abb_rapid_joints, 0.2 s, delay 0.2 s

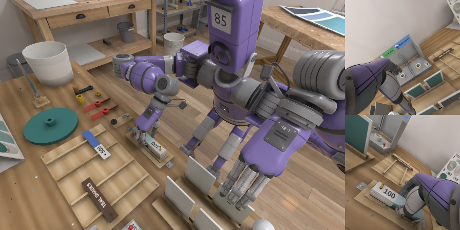R joints 124 45 -75 139 -121 101 -92, 455 -97 46, 2 0 -100, 100 -2 2, 27, tips 15 26 125, 24 68 125, 7 69 125, -10 43 56. L joints 156 55 -67 100 88 -106 44, 499 249 299, 0 0 -100, -100 0 0, 96, tips 15 12 123, 21 -106 124, 4 -106 125, -13 -107 122. Torso joints 251. Base. Camera 741 256 632, -54 -46 -71, -69 72 7
T_ROB_R: MoveAbsJ [123.7,45.3,-75.4,138.9,-121.1,100.6,-92.2], vmax, fine, tool0;
T_ROB_R: g_MoveTo 27.5;
T_ROB_R: Set_thumb [14.8,26.0,124.7];
T_ROB_R: Set_index [23.6,68.4,125.5];
T_ROB_R: Set_middle [6.6,68.5,125.2];
T_ROB_R: Set_ring [-10.1,42.8,55.8];
T_ROB_L: MoveAbsJ [155.5,55.4,-67.3,100.3,88.0,-106.3,43.8], vmax, fine, tool0;
T_ROB_L: g_MoveTo 96.0;
T_ROB_L: Set_thumb [15.1,12.0,123.1];
T_ROB_L: Set_index [21.1,-105.7,124.2];
T_ROB_L: Set_middle [4.0,-106.2,125.3];
T_ROB_L: Set_ring [-12.5,-106.9,121.5];
Set_torso [250.6];
Set_base [0.0,0.0,0.0];

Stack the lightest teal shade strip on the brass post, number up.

T_ROB_R: MoveAbsJ [126.4,44.2,-73.1,135.8,-117.3,101.4,-94.4], vmax, fine, tool0;
T_ROB_R: g_MoveTo 32.4;
T_ROB_R: Set_thumb [14.8,24.0,124.7];
T_ROB_R: Set_index [23.6,71.4,125.5];
T_ROB_R: Set_middle [6.6,71.5,125.2];
T_ROB_R: Set_ring [-10.1,42.9,55.8];
Set_base [-0.1,-0.1,0.0];
